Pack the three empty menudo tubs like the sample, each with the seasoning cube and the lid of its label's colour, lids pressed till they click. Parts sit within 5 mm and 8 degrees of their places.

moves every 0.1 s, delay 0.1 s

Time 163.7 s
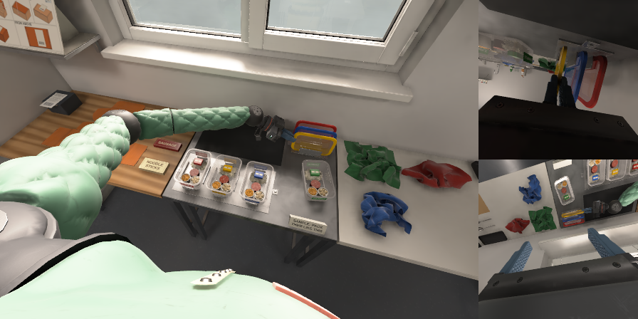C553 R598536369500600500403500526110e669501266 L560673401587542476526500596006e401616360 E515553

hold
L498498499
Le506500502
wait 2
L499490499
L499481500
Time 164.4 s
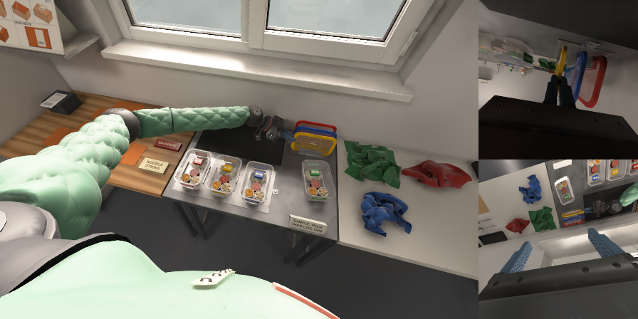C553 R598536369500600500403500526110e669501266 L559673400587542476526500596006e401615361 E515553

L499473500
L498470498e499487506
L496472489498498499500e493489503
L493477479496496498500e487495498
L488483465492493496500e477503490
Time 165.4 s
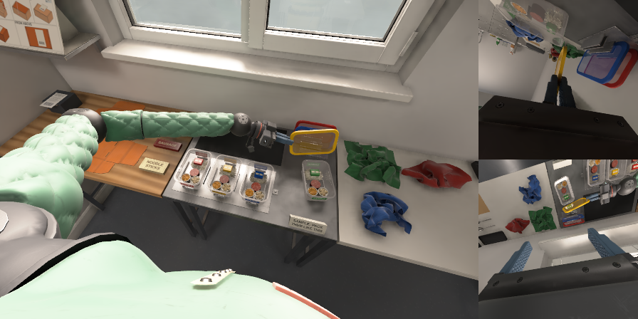C553 R598535369500600500403500526110e669501266 L548655380595528487507521597006e379610354 E515553

L469497481486489492500e469526463
L468497481485488493500e469527459
L468497481486488493500e470527457
L468497481486489493500
L469497481486489493500
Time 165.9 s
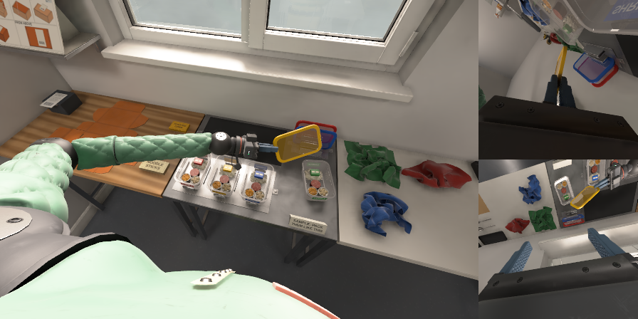C553 R598535369500600500403500526110e669501266 L532654370599514503491546588006e360620334 E515553

L470497482487488493500
L471498483487489493500
L472498484488490493500
L474498485489490494500
L474498485489490494500
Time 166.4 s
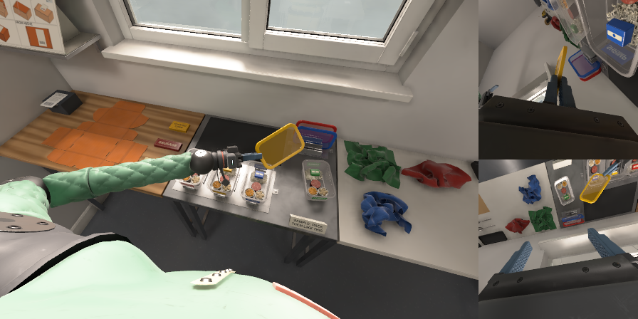C553 R598535370500600500403500526110e670501267 L516653362598506520481567572006e347631308 E515553

L474498485489490494500
L474498484489490494500
L474498484489490494500
L473498484488490494500
L472499484488490494500
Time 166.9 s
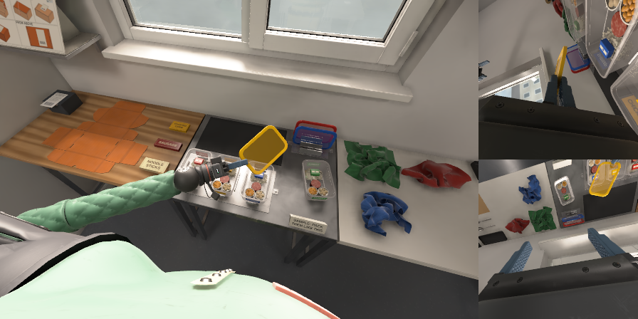C553 R598535370500600500403500526110e670502267 L502652355593502537478582552006e339639282 E515553

L472499484488489493500
L470499483487489493500
L469500483487488493500
L470501483487488493500e500501445
L473504484486488493500e501500450
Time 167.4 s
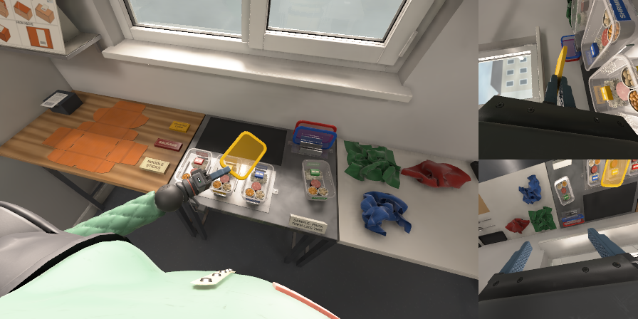C553 R598535370500600500403500526110e670502268 L487653347584503554480594527006e336642250 E515553

L476508487485487493500e504501456
L480514490485487493500e509505460
L486518494486487493500e513509469
L490521495487488493500e513509478
L494521497488489494500e513510485
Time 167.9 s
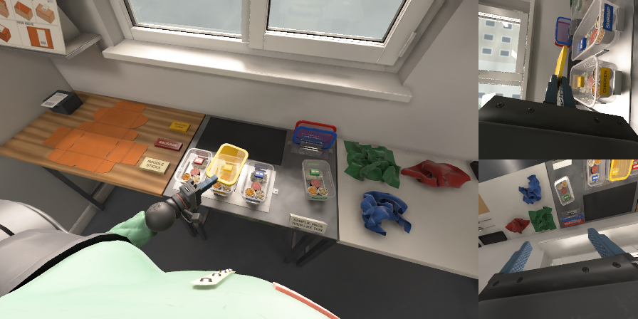C553 R598535371500600500403500526110e670502269 L476660342571510570489599497006e338642226 E515553

L496518499490492495500e512510490
L498511499494495497500e508508497
Le502504503
L500499499
hold
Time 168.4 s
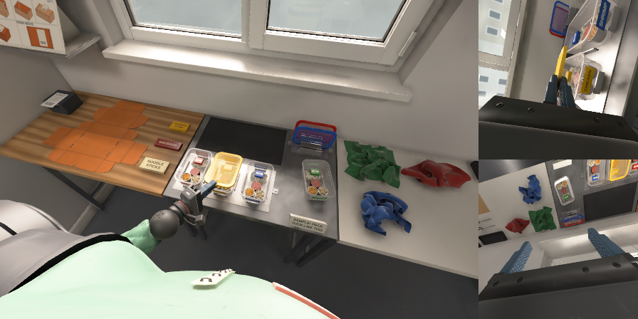C553 R598535371500600500403500526110e669502269 L474666342564514576496599485006e343646219 E515553

hold
L500499499
L500503500501500500500
L500507500
L500509500502500500500
L500509500
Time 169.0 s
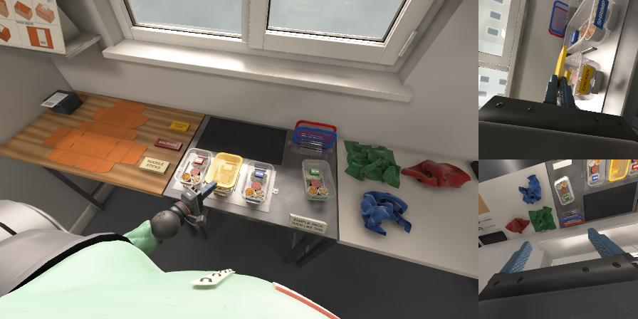C553 R598535371500600500403500526110e669502269 L475668342564514576496599486006e345647218 E515553

L500508499503500499500
L499506498503500499500
L499504497
L499501498500500500506
hold
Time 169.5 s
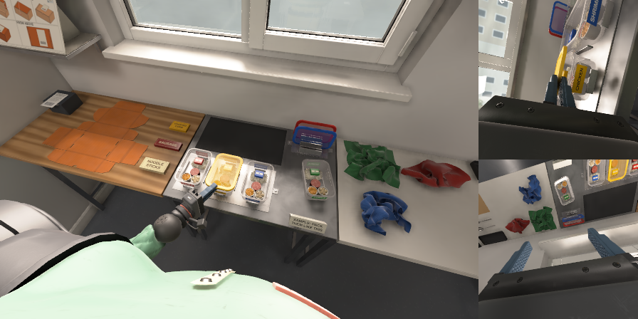C553 R598535371500600500403500526110e669502269 L475672342564510576497599490006e352651210 E515553

hold
hold
L499498498
L499498495
L498498491
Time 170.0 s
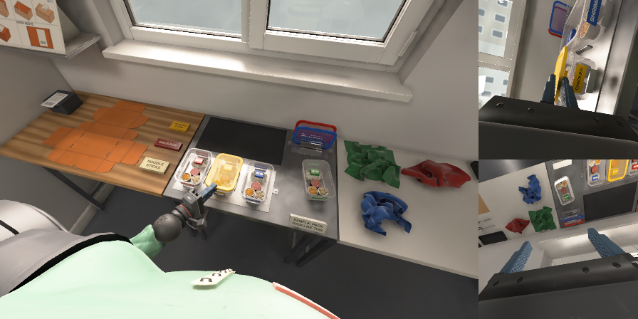C553 R598535371500600500403500526110e669502269 L475672342564510576497599489012e352651210 E515553

L497498489
L497498489
L497498490
L497498491
hold
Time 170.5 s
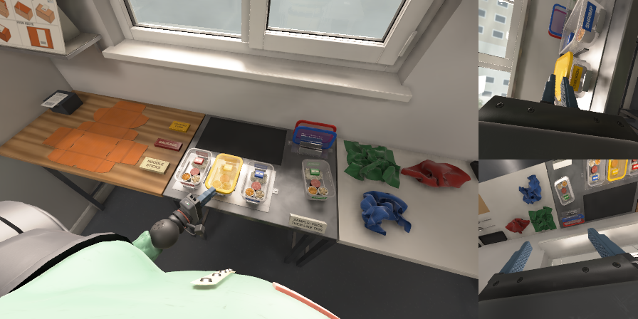C553 R598535371500600500403500526110e669502269 L473671337564510576497599489012e353649204 E515553

hold
L499499499
hold
hold
hold
L500486498504503502510
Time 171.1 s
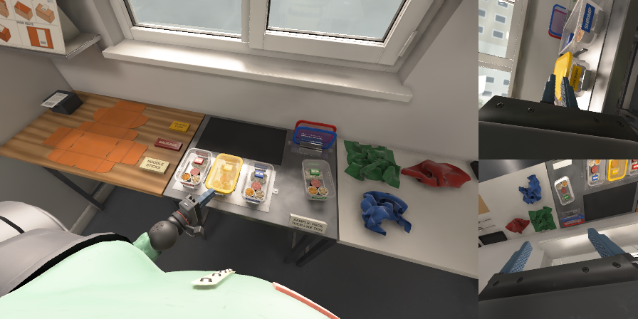C553 R598535371500600500403500526110e669502269 L473671336564510576497599489012e353648202 E515553

L501473497508506504500
L501463497511509505500
L503461498513511506500
L508466503514511507500
L514474508514511507500
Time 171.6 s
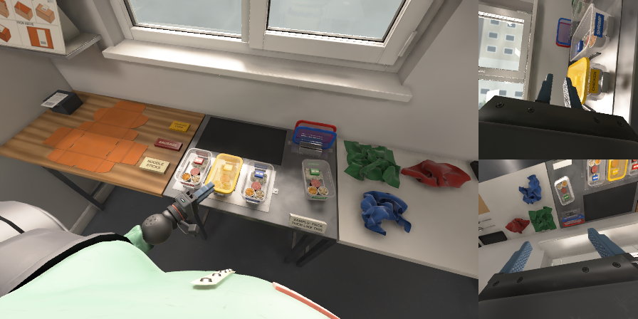C553 R598535371500600500403500526110e669502269 L474658335572505569489599505022e343643211 E515553

L520484514514512507500
L525491518514512507500
L527496521514512507500
L528498520514512507500
L527498520514511507500e505505562
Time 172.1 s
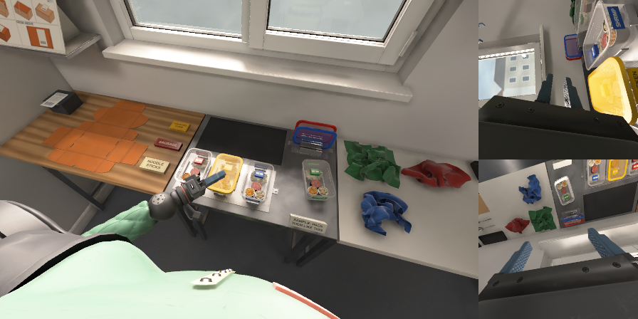C553 R598535371500600500403500526110e670502269 L485650343585499553481592533022e337643239 E515553

L528499520514511507500e507503564
L527499520514512507500e508501563
L527499521514512507500e511501562
L527499522514512507500e514500560
L527500521514511508500e517500555
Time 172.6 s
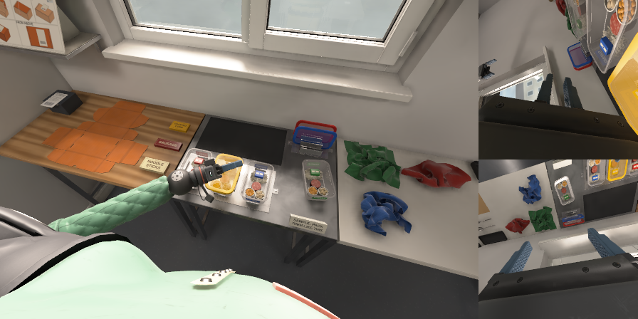C553 R598535370500600500403500526110e670502268 L500650354594499534480578559022e342646269 E515553

L527499520514511508500e520500552
L528499520514512508500e523502550
L527500520513512507500e526503547
L527500521514512507500
L526500521514511507500
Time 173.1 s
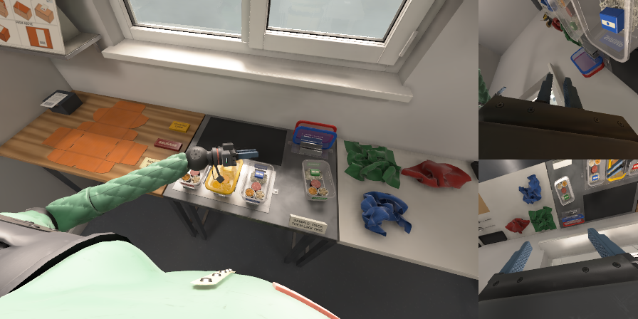C553 R598535370500600500403500526110e670501267 L515651366599506513486557581022e352646294 E515553

L526500521514511508500
L526499521514511508500
L526499522514511508500
L525501522514511507500
L523501524514512507500e536496539
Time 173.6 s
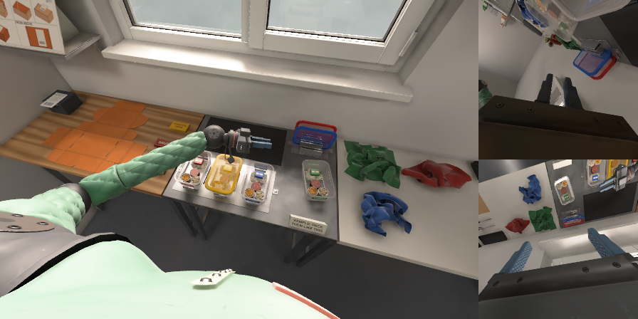C553 R598535370500600500403500526110e669501267 L529652377598518496498534594022e366647313 E515553

L520503526514511507500e535493539
L517502530514511508500
L514505531513511508500
L511506536513511507500
L513513539512509506500
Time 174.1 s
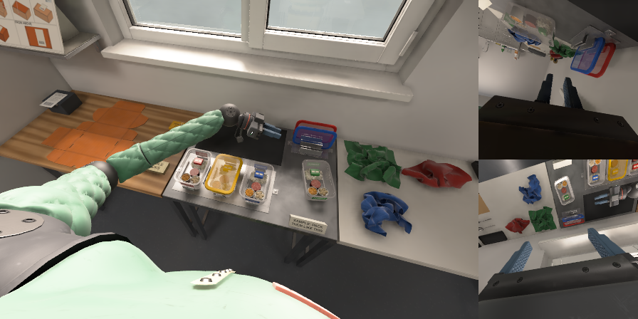C553 R598535369500600500403500526110e669501266 L539654392593533482515510598022e383643332 E515553

L517518540510507505500
L521525536506504503500e547499522
L524527529e546502516
L523522514
L520513502
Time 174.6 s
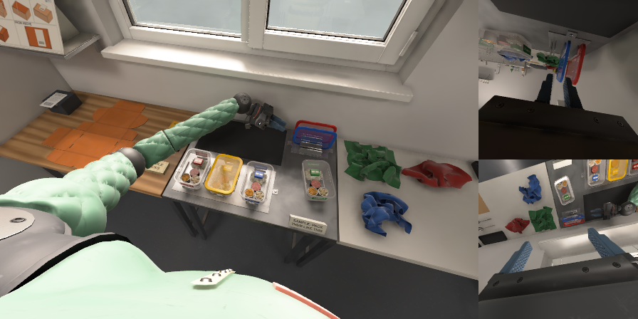C553 R598535369500600500403500526110e669501266 L549665412588542477527497596022e403642343 E515553

L510506497
L503500497
hold
hold
L507503498499500501500
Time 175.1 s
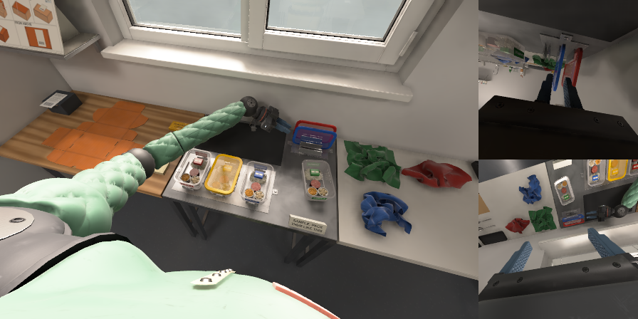C553 R597535369500600500403500526110e669501266 L554669412588542477526497596022e408643343 E515553

L515507496498500501500
L519508494498500500500
L515507495
L509504496
L502500498
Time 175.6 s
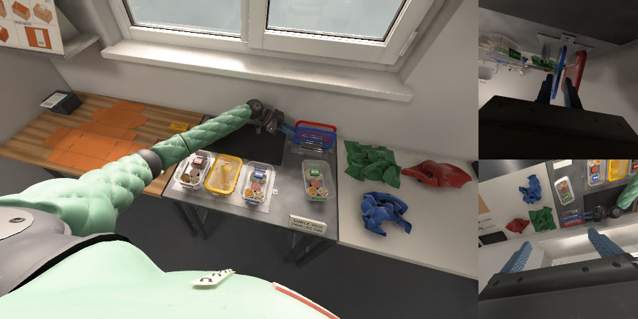C553 R598536369500600500403500526110e669501266 L561673410588542476526500597022e414645343 E515553

hold
L498498499500500500494
hold
hold
L500498499500500500494
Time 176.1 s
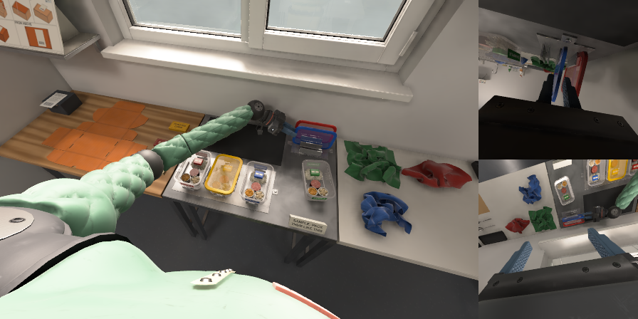C553 R597535369500600500403500526110e669501266 L562673410587542476526500597016e415645343 E515553

hold
L499498499500500500497
hold
L498498499500500500497
hold
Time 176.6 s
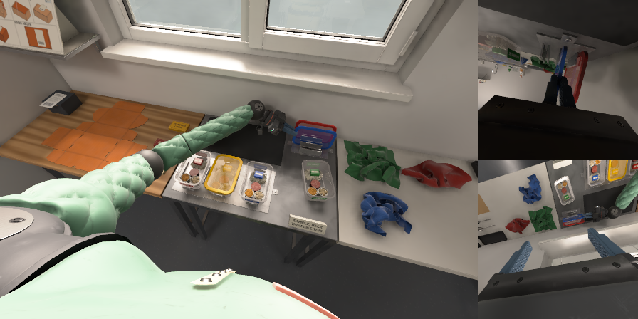C553 R597535369500600500403500526110e669501266 L562673410587542476526500597007e415645343 E515553

hold
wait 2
L499490499
L499481499
L499472499e501489510
L499471497
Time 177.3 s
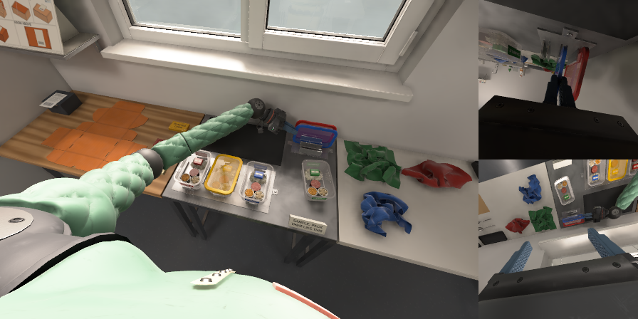C553 R597535369500600500403500526110e669501266 L562670410587542476526500597006e414644344 E515553

L496471490498498499500
L493477479495496498500
L489483465492493496500
L486485457489491494500e471515476
L482489456487489493500e468517472
